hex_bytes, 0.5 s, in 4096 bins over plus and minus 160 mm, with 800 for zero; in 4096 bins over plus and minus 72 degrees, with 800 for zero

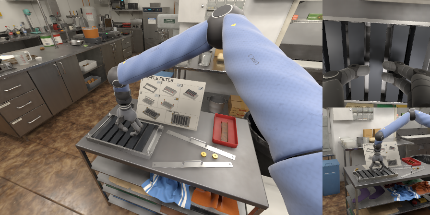R -184 598 586, 0 100 0, 94 0 -33, 28, tips 0 -26 159, 15 24 160, -15 24 160. Head -9 35. Camera 634, 0 58 81, 100 0 0

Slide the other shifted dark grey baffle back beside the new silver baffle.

7FF7FB8027F58037FBCE38007AD81B80083281280083E811800800
